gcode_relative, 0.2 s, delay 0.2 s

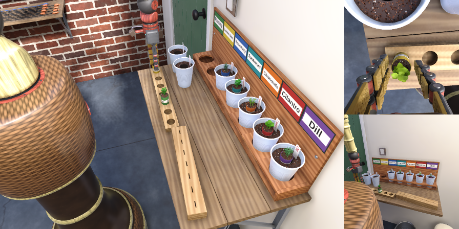R 570 195 71, 0 0 -100, -31 -95 0, 44. Base. Camera 169 -741 722, 32 64 -70, 86 -50 -6

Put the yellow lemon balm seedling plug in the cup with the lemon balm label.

G91 G1 X0.0 Y0.0 Z0.0 A0.0 B0.0 C0.0 S31.3
